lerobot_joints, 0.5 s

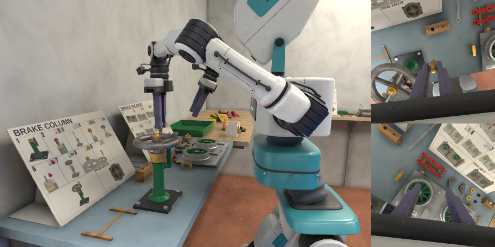R joints 127 68 -92 132 -81 96 44, 388 -271 1059, 42 -4 -91, 30 -94 18, 60. L joints 125 9 -108 75 -54 89 46, 471 20 1050, 1 0 -100, -24 -97 0, 18. Torso joints 303. Camera 226 902 1219, 17 -97 -18, -99 -17 -1
{"right_j1.pos": 127.3, "right_j2.pos": 68.4, "right_j3.pos": -91.6, "right_j4.pos": 132.1, "right_j5.pos": -80.9, "right_j6.pos": 96.1, "right_j7.pos": 43.8, "right_grip.pos": 47, "left_j1.pos": 125.5, "left_j2.pos": 9.0, "left_j3.pos": -108.2, "left_j4.pos": 75.1, "left_j5.pos": -53.7, "left_j6.pos": 89.0, "left_j7.pos": 46.3, "left_grip.pos": 14, "t1.pos": 302.7}

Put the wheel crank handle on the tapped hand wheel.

{"right_j1.pos": 127.4, "right_j2.pos": 68.2, "right_j3.pos": -91.5, "right_j4.pos": 132.1, "right_j5.pos": -80.9, "right_j6.pos": 96.2, "right_j7.pos": 43.9, "right_grip.pos": 47, "left_j1.pos": 140.7, "left_j2.pos": 20.9, "left_j3.pos": -113.1, "left_j4.pos": 91.2, "left_j5.pos": -43.6, "left_j6.pos": 89.4, "left_j7.pos": 90.4, "left_grip.pos": 0, "t1.pos": 302.7}
